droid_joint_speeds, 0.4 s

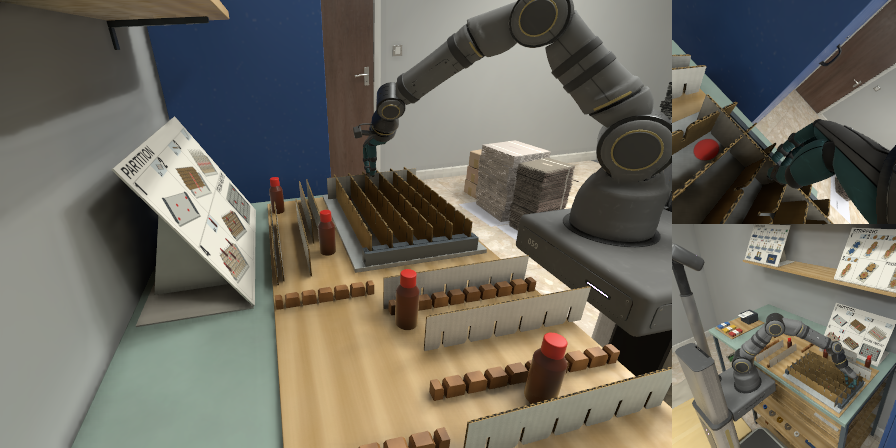R joints 44 34 0 90 -41 36 74, 402 -414 86, 2 4 -100, 2 -100 -4, 6, tips 13 29 105, 19 48 105, 3 48 104. Torso joints 583. Base. Camera 662 514 402, -15 -89 -44, -98 19 -5

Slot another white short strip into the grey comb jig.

[-0.30, -0.53, -0.01, 0.51, -0.07, 0.18, 0.25, 0.84, 0.000, 0.003, 0.000, 0.000, 0.000, 0.000, 0.001, -0.001, 0.002, 0.000, 0.000, 0.000, 0.000]
